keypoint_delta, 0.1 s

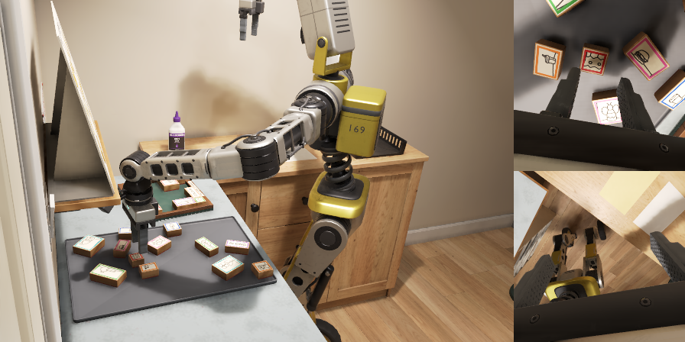R -6 305 1789, 0 100 0, 31 0 95, 110. L -239 698 1036, 0 100 1, -50 -1 87, 43. Base. Camera 756, 3 42 91, 100 -7 0

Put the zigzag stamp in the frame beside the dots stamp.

R500500500 L496502486500500499500500498 B500500500
